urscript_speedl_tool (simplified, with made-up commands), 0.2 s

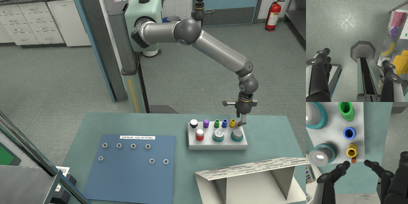R 341 852 666, 2 100 1, 7 -1 100, 35, tips 0 -27 145, 23 101 131, 0 26 147, -23 101 130. L 238 710 1370, 0 100 0, -12 0 -99, 126, tips 0 76 145, 23 -74 147, 0 -74 147, -23 -74 147. Base. Camera 945, -9 71 70, 99 12 0

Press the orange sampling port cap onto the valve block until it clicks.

right: speedl(in_tool([0.000, 0.068, 0.005, -0.02, 0.06, 0.00]), a=5)
right: rq_move(175)
right: set_thumb([0.000, -0.005, 0.000])
right: set_index([0.000, 0.000, 0.000])
right: set_middle([0.000, 0.000, 0.000])
right: set_ring([0.000, 0.000, 0.000])
left: speedl(in_tool([0.000, 0.000, 0.000, 0.00, 0.00, 0.00]), a=5)
left: rq_move(0)
left: set_thumb([0.000, 0.000, 0.000])
left: set_index([0.000, 0.000, 0.000])
left: set_middle([0.000, 0.000, 0.000])
left: set_ring([0.000, 0.000, 0.000])
set_base([0.000, 0.000, 0.00])
